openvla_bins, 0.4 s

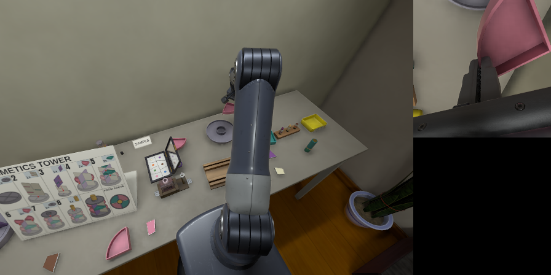R 169 -156 915, 16 44 88, -79 -48 39, 2. Base. Camera 760, 0 -62 -78

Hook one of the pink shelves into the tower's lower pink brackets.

89 162 74 128 111 109 0 128 128 128
